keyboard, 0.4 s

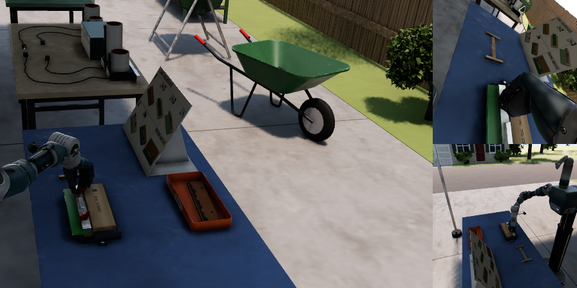R -370 939 1561, 1 100 0, 16 0 99, 3, tips 13 37 124, 20 50 124, 4 61 125, -13 63 122, -28 55 109. Base. Camera 999, 4 43 90, 100 -8 0

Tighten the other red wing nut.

> f1 w1 e6 x3 thumb 2 1 -1 index 0 1 0 middle -1 -1 -1 ring 0 1 0
